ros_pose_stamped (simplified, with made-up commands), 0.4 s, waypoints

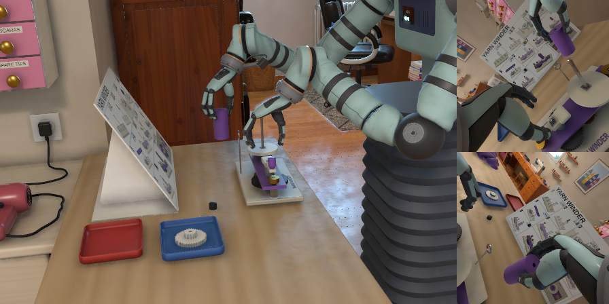R 534 -120 157, -1 0 -100, 91 40 -1, 29, tips 13 18 105, 21 59 106, 5 60 105. L 446 44 127, 0 0 -100, -100 5 0, 52, tips 13 -7 105, 20 -72 105, 6 -72 105. Base. Camera 646 1211 529, -9 -94 -34, -99 11 -6
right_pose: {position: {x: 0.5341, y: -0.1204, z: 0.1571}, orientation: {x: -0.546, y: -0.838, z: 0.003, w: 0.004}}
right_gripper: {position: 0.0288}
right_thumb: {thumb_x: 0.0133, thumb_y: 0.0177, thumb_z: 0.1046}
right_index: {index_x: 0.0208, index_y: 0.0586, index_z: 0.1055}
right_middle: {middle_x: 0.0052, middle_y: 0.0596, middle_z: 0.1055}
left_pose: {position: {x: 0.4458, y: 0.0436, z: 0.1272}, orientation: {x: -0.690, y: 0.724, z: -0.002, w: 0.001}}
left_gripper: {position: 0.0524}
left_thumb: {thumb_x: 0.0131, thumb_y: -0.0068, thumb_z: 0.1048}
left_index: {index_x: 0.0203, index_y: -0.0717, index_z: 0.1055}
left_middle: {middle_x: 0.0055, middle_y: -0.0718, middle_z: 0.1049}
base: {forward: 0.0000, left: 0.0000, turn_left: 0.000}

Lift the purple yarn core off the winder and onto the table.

right_pose: {position: {x: 0.5552, y: -0.1358, z: 0.0792}, orientation: {x: -0.546, y: -0.838, z: 0.001, w: 0.000}}
right_gripper: {position: 0.0141}
right_thumb: {thumb_x: 0.0140, thumb_y: 0.0347, thumb_z: 0.1006}
right_index: {index_x: 0.0192, index_y: 0.0495, index_z: 0.1033}
right_middle: {middle_x: 0.0050, middle_y: 0.0500, middle_z: 0.1023}
left_pose: {position: {x: 0.4391, y: 0.0407, z: 0.1183}, orientation: {x: -0.695, y: 0.719, z: 0.000, w: -0.001}}
left_gripper: {position: 0.0528}
left_thumb: {thumb_x: 0.0132, thumb_y: -0.0071, thumb_z: 0.1048}
left_index: {index_x: 0.0202, index_y: -0.0725, index_z: 0.1054}
left_middle: {middle_x: 0.0055, middle_y: -0.0713, middle_z: 0.1049}
base: {forward: 0.0001, left: 0.0000, turn_left: 0.000}
